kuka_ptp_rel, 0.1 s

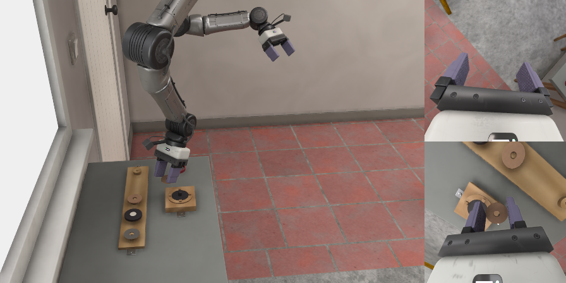R joints -51 42 -34 94 -2 -59 9, -156 -393 78, -32 -32 -89, -71 71 0, 43. L joints -26 2 -1 121 42 -65 127, 314 132 265, 47 -60 -64, -75 -65 6, 94. Torso joints 628. Base. Camera -108 -1610 911, 7 86 -51, 100 -9 -1

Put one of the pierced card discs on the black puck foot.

R: PTP_REL {A1 1.13, A2 0.44, A3 0.19, A4 -1.02, A5 1.48, A6 0.56, A7 -1.14}
R: GRIP(42.0)
L: PTP_REL {A1 -0.02, A2 0.06, A3 0.06, A4 0.03, A5 0.05, A6 -0.03, A7 0.00}
